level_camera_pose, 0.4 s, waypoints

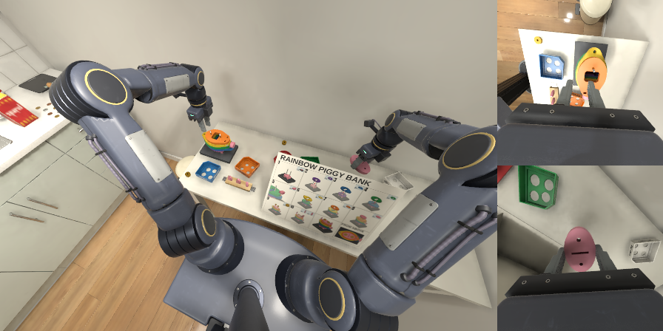R 463 575 370, 0 100 0, 94 -1 34, 56. L -191 530 538, 0 100 0, 37 0 93, 29. Base. Camera 749, 0 85 53, 100 0 0
R616644343500600500594499534056 L452633385500600500537500593029 B500500500

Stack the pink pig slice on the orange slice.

R592639367500600500576500565046
